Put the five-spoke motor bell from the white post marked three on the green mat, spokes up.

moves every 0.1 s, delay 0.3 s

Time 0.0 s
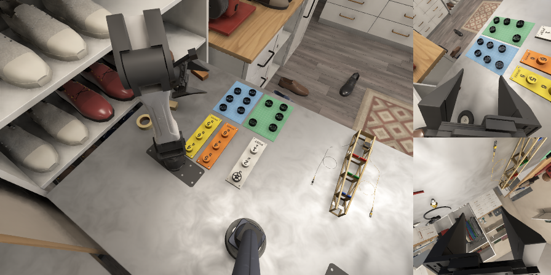C559 R634629269523554581421461547075 L500632381576563516488538408075

hold
L501499498501501500500
L503499496503504501500
L506498491506507502500
L511497485508512504500
L514495480511515505500
L515496478512516505500
L514497477512517505500
L514498477512517505500
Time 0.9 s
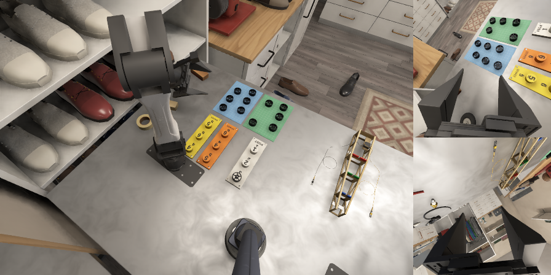C559 R634629269523554581421461547075 L503631377575565513476544414075

L514499476512517505500
L514499475512517506500
L514499475512517506500
L513499476512517506500
L512500476511517505500
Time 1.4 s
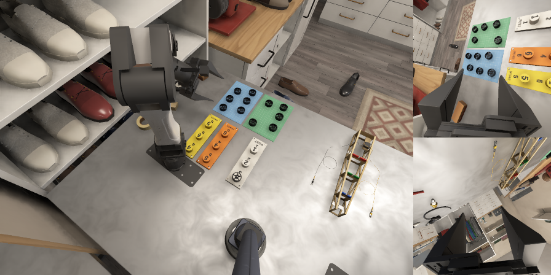C559 R634629269523554581421461547075 L510629367573569506452557434075

L512501476512517505500
L511502476512517505500
L510502476512517505500
L510502476512517505500
L509502475513517505500
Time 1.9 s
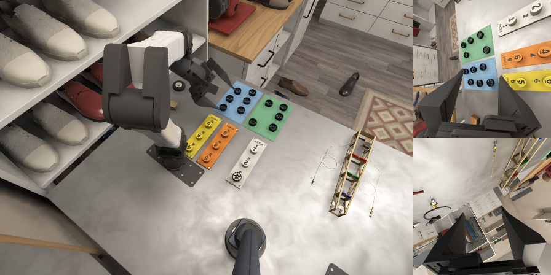C559 R634629269523554581421461547075 L516629356567574501432563462075

L509503475513517505500
L508503475513517506500
L508503475513517506500
L507502474512516505500
L506502474512516505500
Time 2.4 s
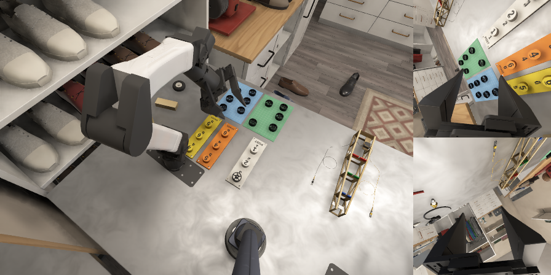C559 R634629269523554581421461547075 L521630345561579498421561496075

L505503474512516505500
L504504474513517505500
L503504475513516505500
L502505475513516505500
L501505476512516505500
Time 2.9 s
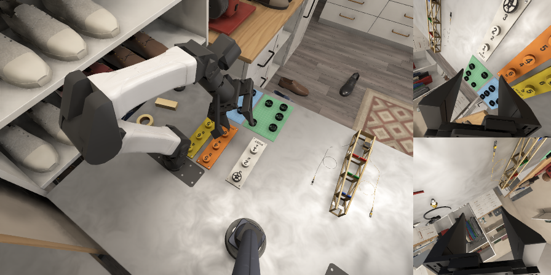C559 R634629269523554581421461547075 L523631332553585498419551530075

L500504475512516505500
L499504475513516504492
L498505474513517504500
L498506475512517505493
L497508475512516505500
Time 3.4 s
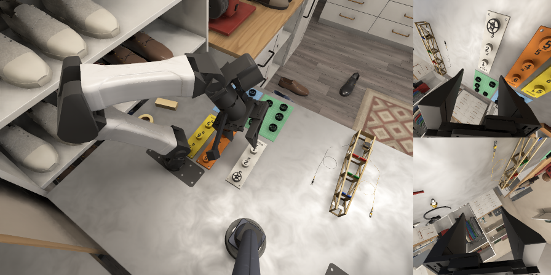C559 R634629269523554581421461547075 L524633321546589502428536560073

L496509476513516505492
L495511478513516505500
L495515481512516505500
L496515485510514505500
L497514490508512504500
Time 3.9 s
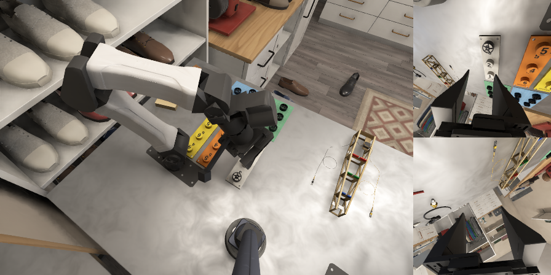C559 R634629269523554581421461548075 L522637309541591509446516583052

L498511494506508503500
L499507498504505502500
hold
hold
hold
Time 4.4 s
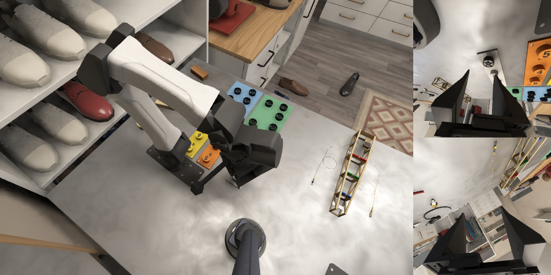C559 R634629269523554581421461548075 L521642304537592514463501593052

L500507504502499502500
L500513507503497504500
L499519508503497504500
L499520507503497503500
L499517505502498502500
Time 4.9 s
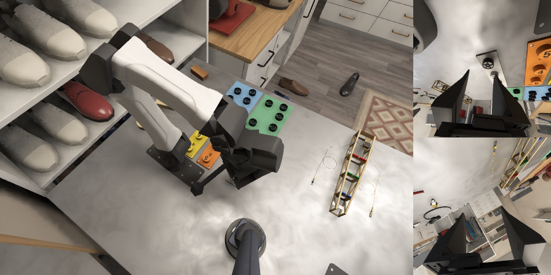C559 R634629269523554581421461547075 L521645305535592516462498593052

L500513503
L500508502
hold
hold
L500501501500500500471
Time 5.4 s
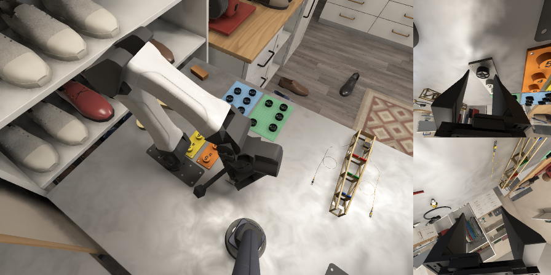C559 R634629269523554581421461548075 L521651306531593519460495591052

hold
hold
L499501501
hold
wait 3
L500500501500500500494
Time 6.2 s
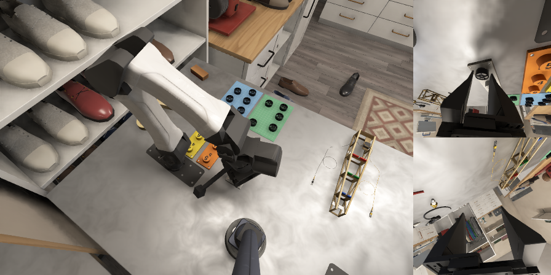C559 R634629269523554581421461547075 L520652307531593519460495591027

hold
hold
L500500500
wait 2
L501495500
L501488499
L502480500
L503475501
L505474506
L509476515500499499500
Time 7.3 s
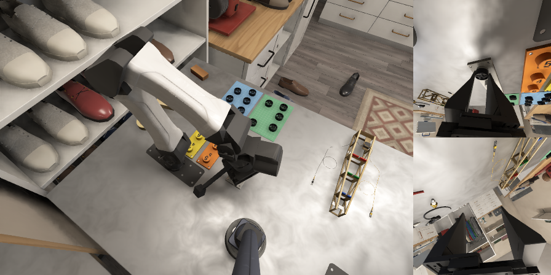C559 R634629269523554581421461547075 L520649307531593519460494591027

L514482529500498499500
L520487541500497499500
L523492551500497499500
L526495555501497499500
L526499558501496499500
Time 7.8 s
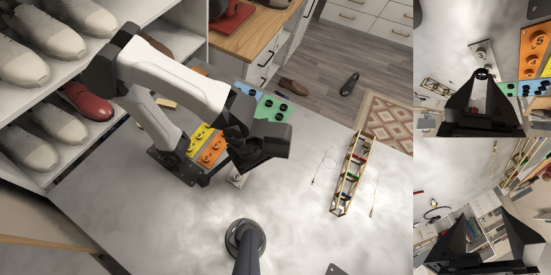C559 R634629269523554581421461548075 L524640314531593520458495591027

L526501559501496499500
L525505559500496499500
L525508559500497499500
L525511559500497499500
L524513556501497499500
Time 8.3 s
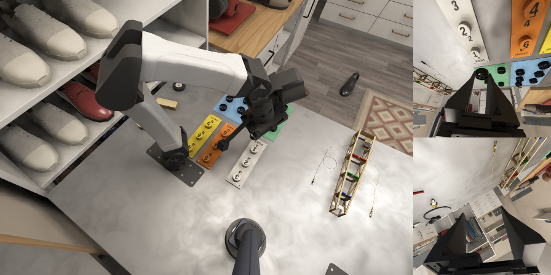C559 R634629269523554581421461547075 L536639339531592523452494588027

L520515547501497499500
L515515535
L509511522
L506507511
L504503505500499499500
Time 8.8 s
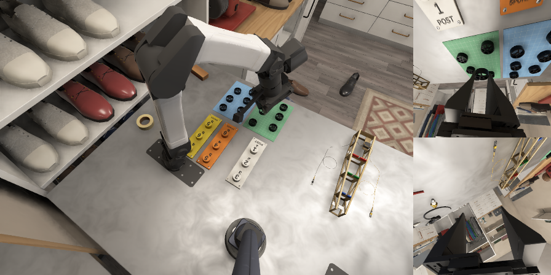C559 R634629269523554581421461547075 L546644364530592525447494585027

hold
L503500502500500499500
hold
L502501501
L501505500499500500500
